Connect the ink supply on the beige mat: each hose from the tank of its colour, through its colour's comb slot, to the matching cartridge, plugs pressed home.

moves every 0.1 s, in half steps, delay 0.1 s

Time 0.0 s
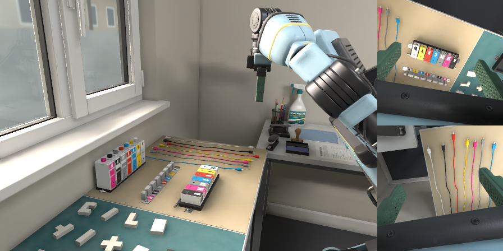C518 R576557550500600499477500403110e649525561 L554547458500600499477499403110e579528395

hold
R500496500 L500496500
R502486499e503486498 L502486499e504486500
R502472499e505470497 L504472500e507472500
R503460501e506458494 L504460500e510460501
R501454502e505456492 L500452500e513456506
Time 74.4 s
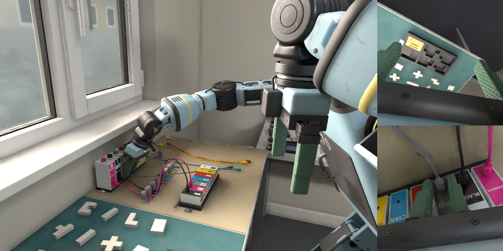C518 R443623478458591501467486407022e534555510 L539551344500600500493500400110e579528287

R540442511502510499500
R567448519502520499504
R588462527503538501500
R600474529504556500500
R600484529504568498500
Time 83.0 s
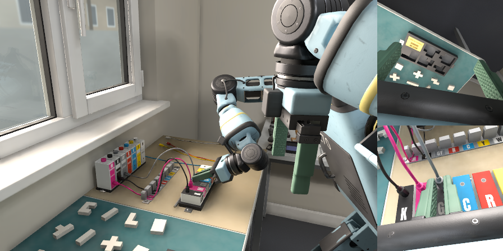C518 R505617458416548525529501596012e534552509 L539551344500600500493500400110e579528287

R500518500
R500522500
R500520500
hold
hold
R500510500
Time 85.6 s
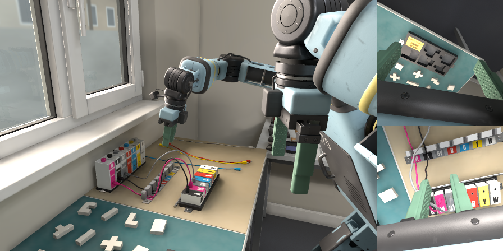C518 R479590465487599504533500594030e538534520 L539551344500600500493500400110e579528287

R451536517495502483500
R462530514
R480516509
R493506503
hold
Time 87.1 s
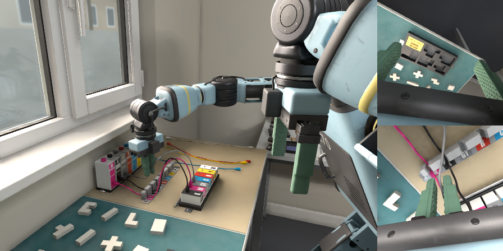C518 R467613456503600498562500578003e532549496 L539551344500600500493500400110e579528287

R502500504
R513508514499494498500
R523516529497486497500
R527518536497482497500
R528518536498482496500
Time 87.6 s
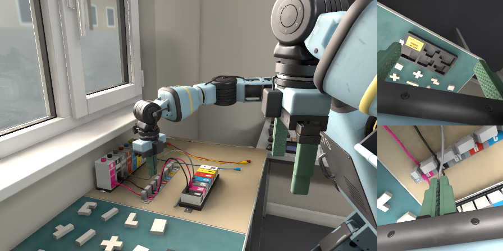C518 R471615461504600497555500583003e533550505 L539551344500600500493500400110e579528287

R528518534498482496500
R527518532498484496500
R516510521499490498500
hold
R500500500
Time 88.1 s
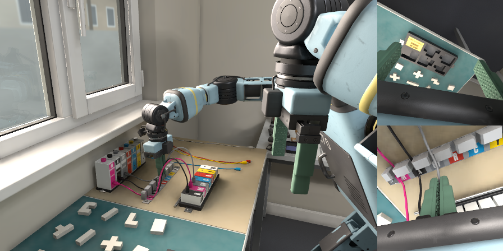C518 R476619467506600497545500589003e535552513 L539551344500600500493500400110e579528287

hold
R499502498500498500500
R498510494499480498500
R496522491498464496500
R499534492499474498500
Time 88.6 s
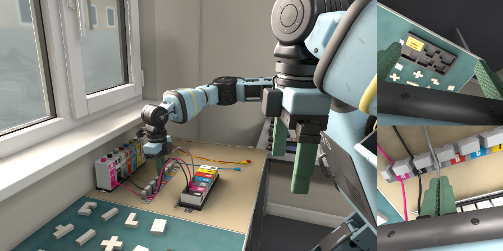C518 R476621466508600498533500594003e534553510 L539551344500600500493500400110e579528287

R501542497500490500500
R503542501
R505538502
R503524501
R501510502
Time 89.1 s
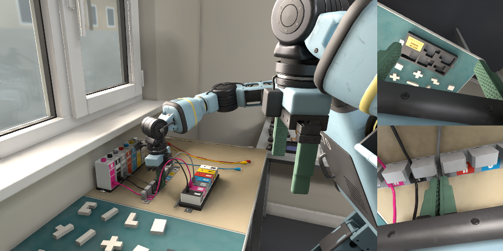C518 R477630466508600498528500596003e535558509 L539551344500600500493500400110e579528287

hold
hold
R498504501500500500516
hold
hold
hold
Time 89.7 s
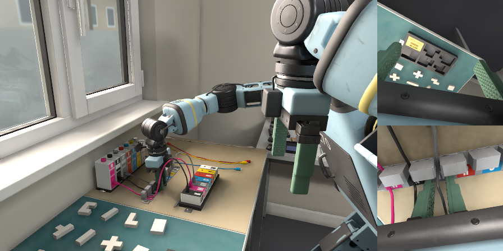C518 R476631466508600498528500596019e535559509 L539551344500600500493500400110e579528287

R496498502500500500511
R487496506
R485484505
R490466502
R481446506501500508500e498462510
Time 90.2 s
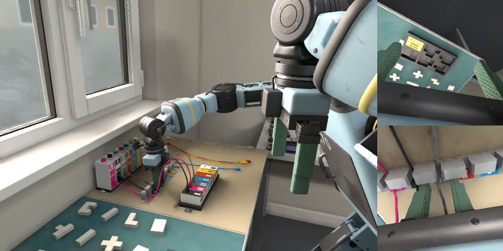C518 R474629467509600498528500596030e534558507 L539551344500600500493500400110e579528287

R462432514505500522500
R451420534506498524500
R468426557503490512500
R487440582500474500496
R503458597499450492500
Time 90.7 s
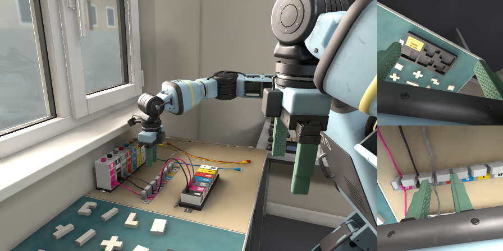C518 R466609479497600500519500598030e536546516 L539551344500600500493500400110e579528287

R512474599500434485500
R516484593502430484500
R518488586502428484500
R518492582504428485500
R516494578507428486500
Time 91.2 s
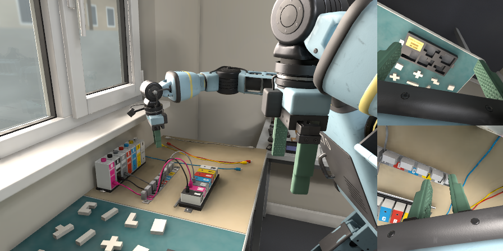C518 R470604504509600505456500590026e539544525 L539551344500600500493500400110e579528287

R515496576508428488500
R515498574510426487500
R517500575512426488500
R516502573512428493500
R515504576513428494500
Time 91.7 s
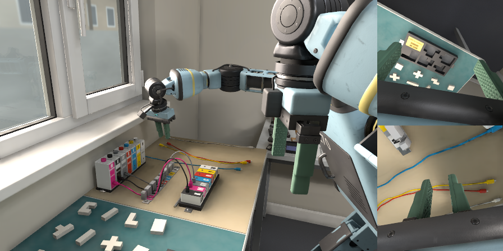C518 R475604525509597522409499541026e544542534 L539551344500600500493500400110e579528287

R515506576514428496500
R514508577514428496500e543486555
R513512581514428498500
R512518584514428503500
R509528587512428503500
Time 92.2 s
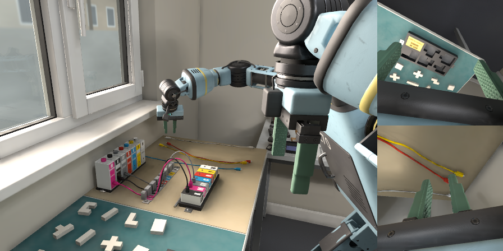C518 R479606546490593536404500474026e557541549 L539551344500600500493500400110e579528287

R505534593511428506500
R497546589509438507500
R485560576507454506500
R480560554505472502500
R480548530
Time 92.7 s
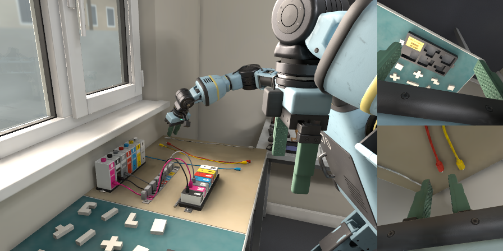C518 R477620568468588534428501431026e568547559 L539551344500600500493500400110e579528287

R485530511
R492512501
hold
hold
hold
R497526503500498500495
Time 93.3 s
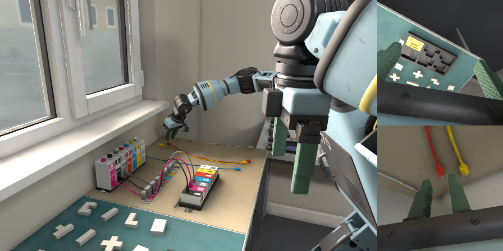C518 R475623569468588534428501430026e566549557 L539551344500600500493500400110e579528287

R493548505
R494542502
R497518499
R500504500
hold
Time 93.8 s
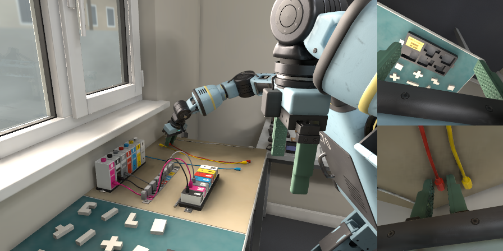C518 R474631570467588534429500430021e563553555 L539551344500600500493500400110e579528287

R500502500
R500502500500500500479
hold
hold
hold
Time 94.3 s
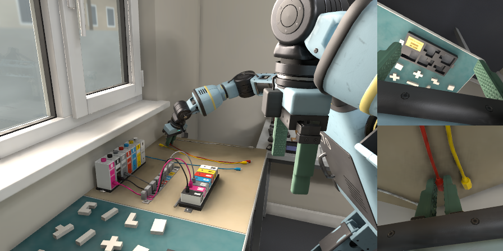C518 R474631570467588534429500430012e563553555 L539551344500600500493500400110e579528287

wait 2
R504472494
R507442482500498500500e515464515
R501422458498494501500
R496422434500490500500
R487430414500488500500
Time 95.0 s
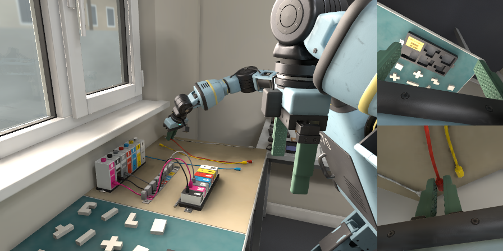C518 R475618563466588532431500427011e566545558 L539551344500600500493500400110e579528287

R482450403499486498500
R476468395499482498500
R473480392500480500500
R470490391500480500500e457488460
R470498389500482500500
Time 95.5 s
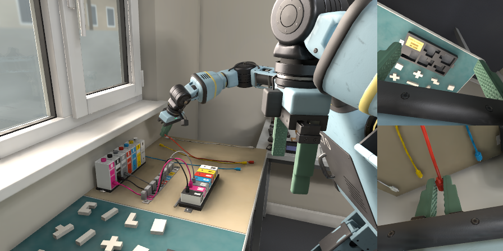C518 R469608536461588527444500417011e558541550 L539551344500600500493500400110e579528287

R468508392500482500500
R468518392500480500500
R469524393498480501500
R468530396498482501500
R467536399500484500500
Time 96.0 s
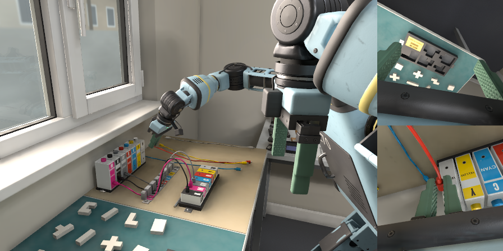C518 R460612506457588519459500409011e545544535 L539551344500600500493500400110e579528287

R469540407500488500500
R470542421500492500500
R476540439
R482534462499498503500
R487526480499498503500
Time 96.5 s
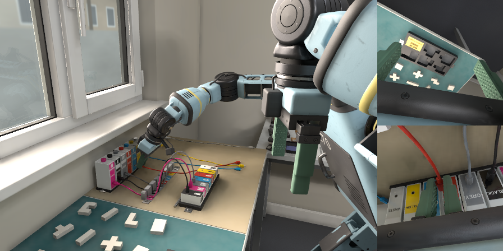C518 R452623485456589516467500406011e537552518 L539551344500600500493500400110e579528287

R492514492
hold
hold
hold
hold
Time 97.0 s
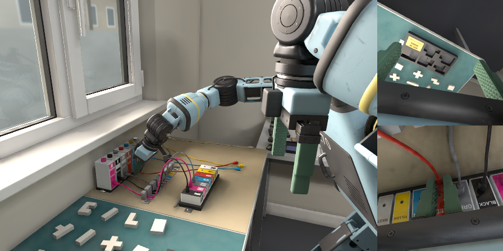C518 R451625483456588515467500405011e536553516 L539551344500600500493500400110e579528287

hold
hold
hold
R496500511
R490500517
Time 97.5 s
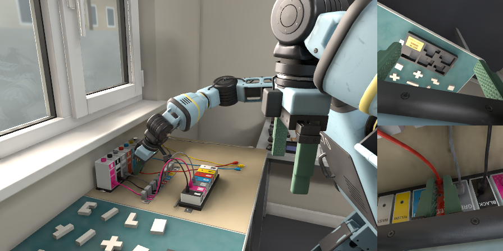C518 R451625483456588515467500405011e536553517 L539551344500600500493500400110e579528287

R485500515
R482500510
R483500505
R486500504
R489498505500500500500
